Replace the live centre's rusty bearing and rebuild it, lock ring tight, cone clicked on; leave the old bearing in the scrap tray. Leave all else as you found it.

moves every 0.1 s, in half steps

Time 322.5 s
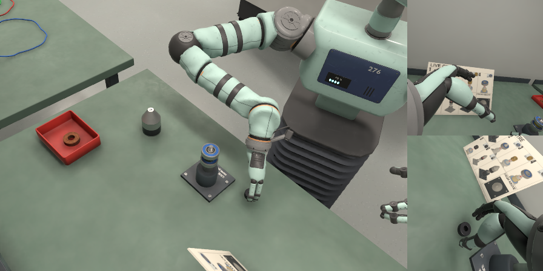C549 R547694372500600500483500402056t513505605i520573605m506574605e498638447 L586617324426555539551508586080t513510603i518411604m503411605e685644341

hold
R500500500t500501500i500498500m499499500
R500512498t500506500i500494500m499495500
R499524496
R497526496m500495500
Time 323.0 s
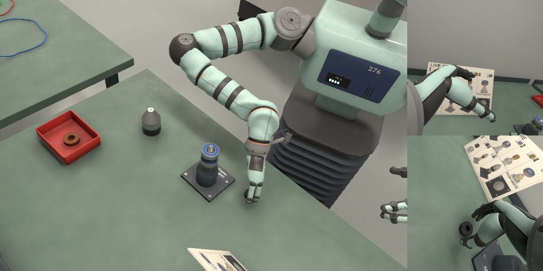C549 R547697371500600500483500402048t513509605i520568605m505570605e498640446 L586617324426555539551508586080t513510603i518411604m503411605e685644341

R500522500t500505500i500497500
R501512504t500501500i500499500
Rt500506499i500497500m500497499
Rt500499500i500501500m500499500
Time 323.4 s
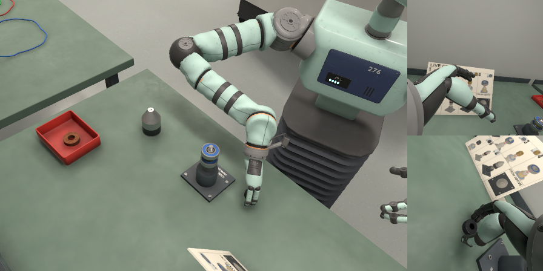C549 R547701371500600500483500402039t513514604i520565605m505566605e498643446 L586617324426555539551508586080t513510603i518411604m503411605e685644341

hold
Rt500502500i500497500m500498500
Rt500509500i500491500m500492500
Rt500503500i500496500m500496500
Rt500506499i500498500m500497500
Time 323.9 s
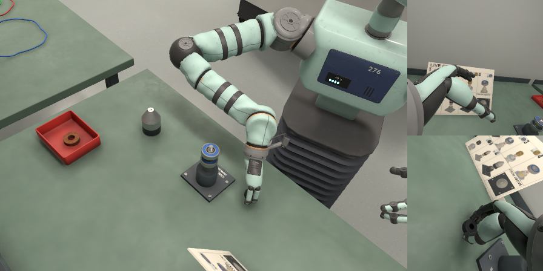C549 R547701371500600500483500402031t513517604i520561605m505561605e498643446 L586617324426555539551508586080t513510603i518411604m503411605e685644341

Rt501513497i500495499m500494498
Rt501520495i499491498m500491497
Ri499491498
Rt501517495i499490498m500491498
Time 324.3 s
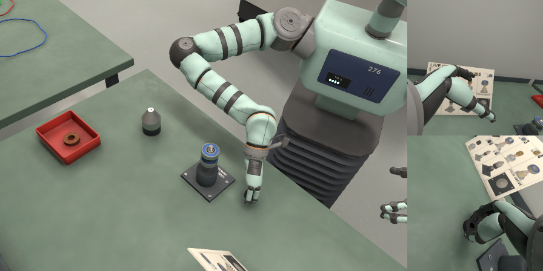C549 R547701371500600500483500402025t513522604i520560605m505559604e498643446 L586617324426555539551508586080t513510603i518411604m503411605e685644341

Rt501514496i499491498m500492498
Rt501511498i499493499m500494499
R502498502t501511497
hold
Rt501512497
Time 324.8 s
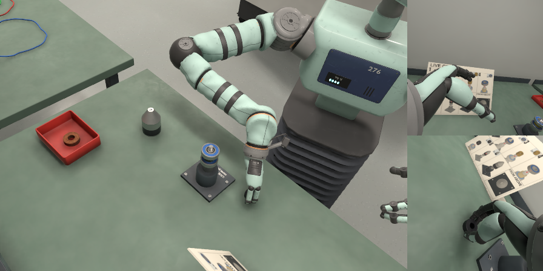C549 R547701371500600500483500402025t513521604i520559605m505559605e498643446 L586617324426555539551508586080t513510603i518411604m503411605e685644341

R500494502500498500500
R500474502500494500500
R500450502500490500500
R498424502500482500500
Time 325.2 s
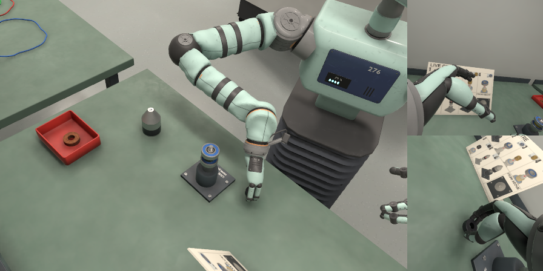C549 R547696371500600500487500401025t513522604i520559605m505559605e498639447 L586617323426555539551508586080t513510603i518411604m503411605e685644341

R492404503500470500500t501513497m500494498
R481402510502456500500t502515496i499492498m500493497
R472410513502446500500t502517495i499491498m500492497
R464424515500442500500t502518494i498490497
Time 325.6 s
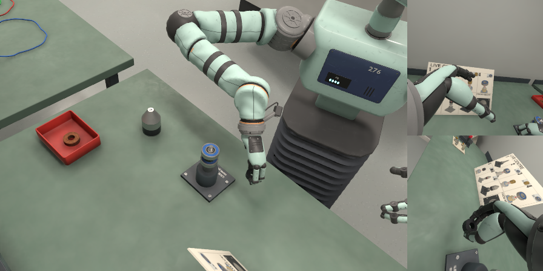C549 R543676373500600501518501402024t513522604i520559605m505558605e495626456 L586617324426555539551508586080t513510603i518411604m503411605e685644341

R458438516500438500500
R456450516500438500500
R456458516500438498500
R456462516500438498500
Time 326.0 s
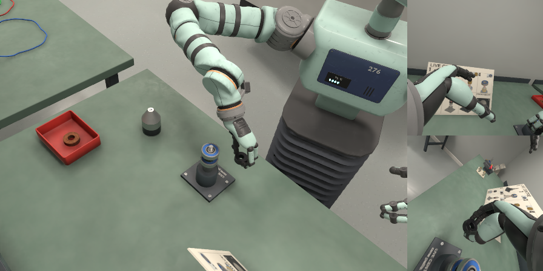C549 R533665376500600500560500420024t514522604i520559605m505558605e495623462 L586617324426555539551508586080t513510603i518411604m503411605e685644341

R457466518500438500500
R457468518500436500500
R457470518502436500500
R457474518502438500500
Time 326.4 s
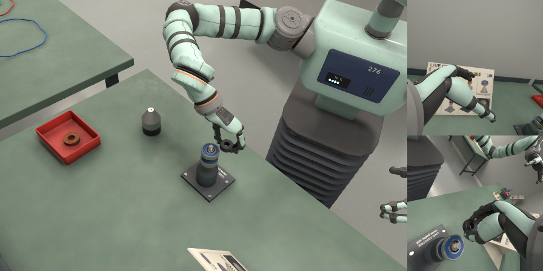C549 R523658380500600500590499457024t514522604i520559605m505558605e495624459 L586617324426555539551508586080t513510603i518411604m503411605e685644341

R460484517500444502500e506522454
R472504513500460502500e504538467
R483522509502476502500e504538475
R493518505502488502500
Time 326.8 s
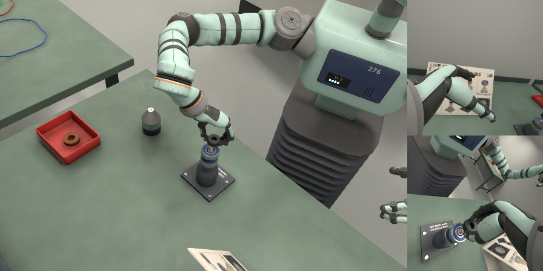C549 R517659382500600500599500487024t514522604i520559605m505558605e496630453 L586617324426555539551508586080t513510603i518411604m503411605e685644341

R498504502
hold
hold
hold
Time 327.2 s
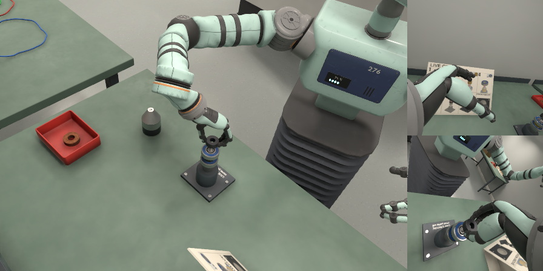C549 R516660382500600500599500489024t514522604i520559605m505558605e496631453 L586617324426555539551508586080t513510603i518411604m503411605e685644341

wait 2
R504498501
hold
R502496502
Rt500517495i499490498
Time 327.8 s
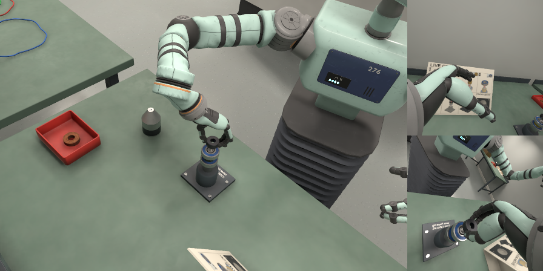C549 R517660382500600500599500489024t514522604i520559605m505558605e496631453 L586617324426555539551508586080t513510603i518411604m503411605e685644341

hold
R500502502
R498514500
R498520500
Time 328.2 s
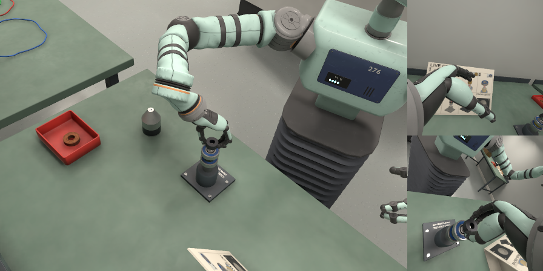C549 R516662382500600500599500489024t513522604i520559605m505558605e496632452 L586617324426555539551508586080t513510603i518411604m503411605e685644341

R500518502
R502512502
hold
hold
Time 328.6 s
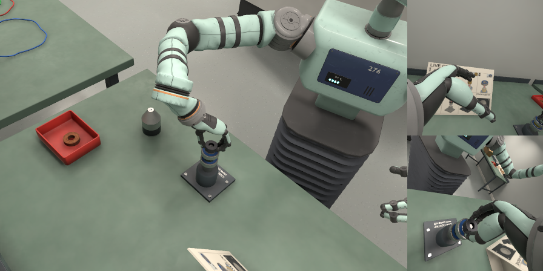C549 R516664382500600500599500489024t513522604i520559605m505558605e496633453 L586617324426555539551508586080t513510603i518411604m503411605e685644341

hold
R500500500500514500500
R500500502500530500500
R500500502500550500500
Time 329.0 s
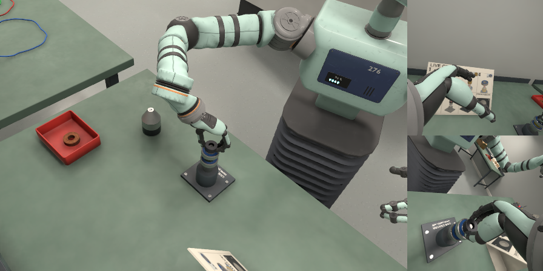C549 R516665382500600500598500478024t512522604i520559605m505558605e495633455 L586617324426555539551508586080t513510603i518411604m503411605e685644341

R500500502500570500500t502518495
R500502502500586500500
R500500502500596500500
R500500502498600500500
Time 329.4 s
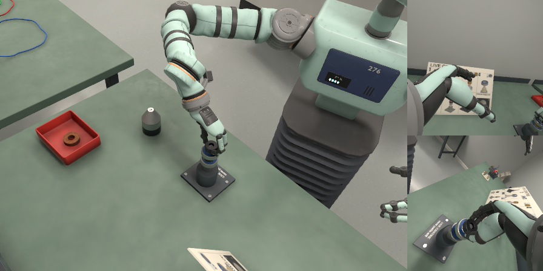C549 R516665382500600501559501419024t513522604i520559605m505558604e494630469 L586617324426555539551508586080t513510603i518411604m503411605e685644341

R500502502498600500500
R501502504500598500500
R503502504500598500500
R502500502498600500500
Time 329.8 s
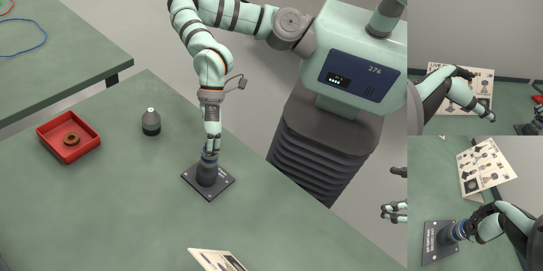C549 R516665383500600501488501401024t512522604i520559605m505558604e495623476 L586617324426555539551508586080t513510603i518411604m503411605e685644341

R502500502498600500500t504518495
R502502502500600500500
R502502502500600500500
R502500502500600502500
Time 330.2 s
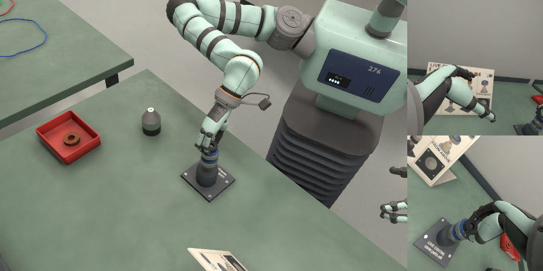C549 R516665383501600500423501436024t513522604i520559605m505558604e495621465 L586617324426555539551508586080t513510603i518411604m503411605e685644341

R502500502500594502500
R502500502500576502500
R502500502500556502500
R502500502502546502500
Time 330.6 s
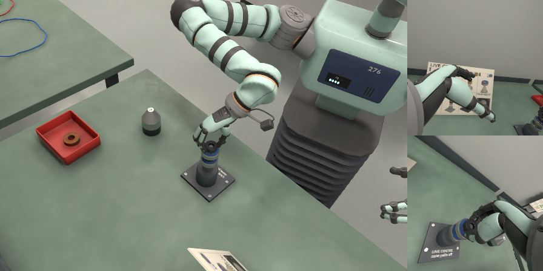C549 R517665382500600500401500483024t513522604i520559605m505558604e498615450 L586617324426555539551508586080t513510603i518411604m503411605e685644341

R504502499502544500500e536426455
R506504499502544500500e563374454
R504502501502548500500e590358449
R502500502500550500500e604380444
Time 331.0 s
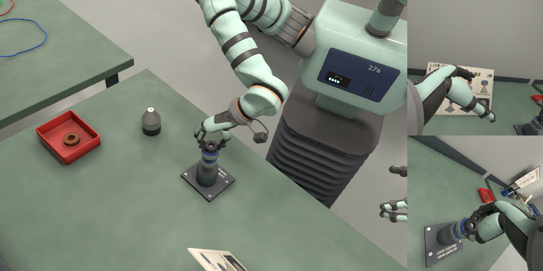C549 R517665382501600501402501517024t513523604i521560605m505560605e511592441 L586617324426555539551508586080t513510603i518411604m503411605e685644341

R500500500498550502500e600414447
R500498500500546502500e585448452
R500498502500536500500e562472462
R498498502498518500500
